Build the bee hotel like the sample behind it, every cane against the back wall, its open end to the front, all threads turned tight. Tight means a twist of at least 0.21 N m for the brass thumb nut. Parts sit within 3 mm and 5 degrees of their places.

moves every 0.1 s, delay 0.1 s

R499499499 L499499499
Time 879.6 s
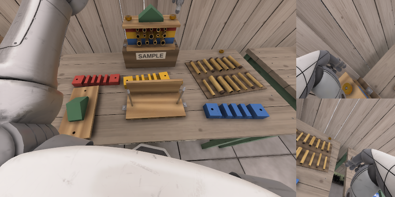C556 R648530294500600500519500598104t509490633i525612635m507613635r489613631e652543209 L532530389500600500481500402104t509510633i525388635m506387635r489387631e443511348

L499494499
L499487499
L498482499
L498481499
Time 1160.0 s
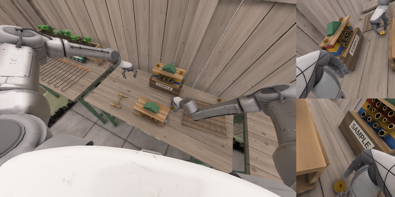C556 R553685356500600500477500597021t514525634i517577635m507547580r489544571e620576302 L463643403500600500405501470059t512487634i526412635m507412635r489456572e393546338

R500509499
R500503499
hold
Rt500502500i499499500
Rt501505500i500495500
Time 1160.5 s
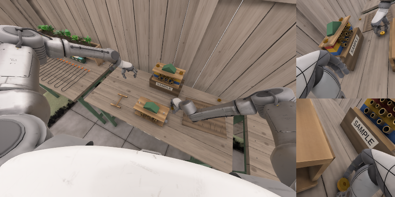C556 R553689356500600500477500597021t514525634i517577635m507547580r489544571e619580301 L463643403500600500405501470059t512487634i526412635m507412635r489456572e393546338

hold
Rt501504500i500495500
Rt501504500i500495500
Rt499500500i500499500
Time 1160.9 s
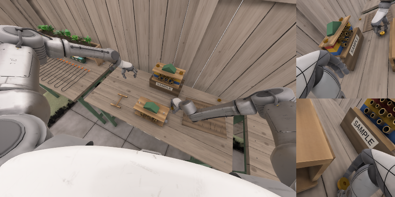C556 R553689356500600500477500597015t515529634i516573636m507547580r489544571e619580301 L463643403500600500405501470059t512487634i526412635m507412635r489456572e393546338

Rt500507498i501492498m500500499r500500499
Rt501515496i502485495m500500496r500500497
Rt502520494i503480494
Rt502519494m500500496r500500497
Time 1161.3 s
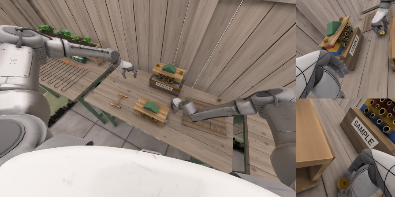C556 R553689356500600500477500597013t515530634i517571635m507547578r489544569e619580301 L463643403500600500405501470059t512487634i526412635m507412635r489456572e393546338

Rt502519494m500500497r500500497
Rt501519494m500500497r500500497
Rt501518495m500500497r500500497
R500497499t501518495i502481494m500500497r500501497e498496504
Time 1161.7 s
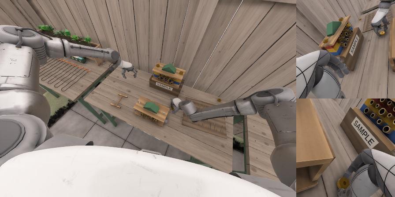C556 R553689356500600500477500597012t515531633i517571635m507547574r489544566e619580301 L463643403500600500405501470059t512487634i526412635m507412635r489456572e393546338

R500488499t501518495m500500497r500501497e500488506
R500476499t501518495m500500497r500501497
R501462499t501518495m500500497
R500451499t501518495m500501497r500501498e508459507
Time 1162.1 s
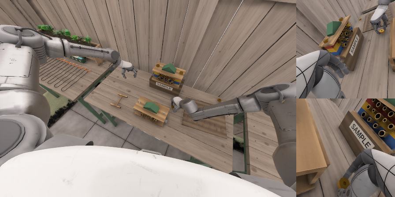C556 R553682356500600500477500597012t515531634i516571635m507547570r489545562e620576302 L463642403500600500405500470059t512487634i526412635m507412635r489456572e393546338

R495444498t501518495e504453510
R487444496499498500500t501518495r500502499e501453510
R472453492499494500500t501518495e490463515
R458463488500491500500t501518494e480473520
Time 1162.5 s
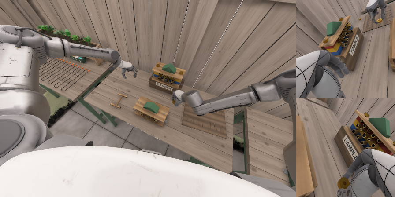C556 R549660355500600500475500597012t515531634i516571635m507548568r489546560e622558305 L463642403500600500405500470059t512487634i526412635m507412635r489456572e392546338

R448474486500490500500t501518494
R444480486500489500500t501518495
R443483485499488500500t500517495e463491525
R444483486500489500500t500517495e459488525
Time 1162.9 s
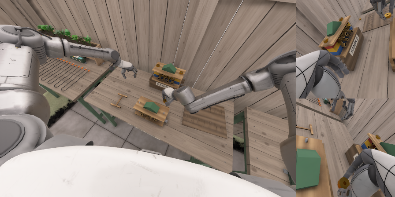C556 R528650350500600500461500592012t515532634i516571635m507548568r489547560e613551313 L463642403500600500405500470059t512487634i526412635m507412635r489456572e393546338

R443486490500490500500t500518495
R442490496500491500500t500518495
R441495506500493500500t500518495e448499520
R443502513500496501500t500518495e447504517
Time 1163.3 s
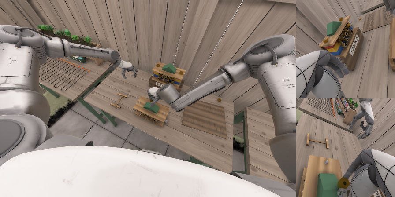C556 R503645347501600500448501585012t515532634i516571635m507548568r489547560e595548323 L463642403500600500405501470059t512487634i526412635m507412635r489456572e393546338

R451510515500497501500t500518495e453512512
R462517513t500518495e462520507
R479520508t500518495e479523502
R493520502501500501500t500518494e492523499
